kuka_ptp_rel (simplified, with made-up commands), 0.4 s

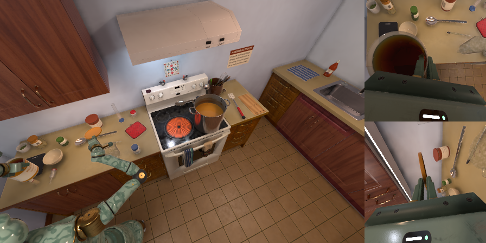R joints 64 60 -36 121 62 -72 -28, 580 -276 359, 95 19 -26, -26 -5 -96, 8. L joints 131 30 -90 99 -121 106 19, 510 103 410, 56 -6 -83, -25 -96 -10, 8. Torso joints 374. Base. Camera -188 -667 1234, 58 -22 -79, -39 -92 -3

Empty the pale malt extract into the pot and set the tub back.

R: PTP_REL {A1 -0.05, A2 0.10, A3 0.05, A4 0.04, A5 0.02, A6 0.08, A7 -0.01}
R: GRIP(0.0)
L: PTP_REL {A1 0.03, A2 -0.06, A3 0.01, A4 0.01, A5 -0.01, A6 0.04, A7 0.04}
L: GRIP(0.0)
SET_base({forward 1.6, left -26.6, turn_left -0.01})
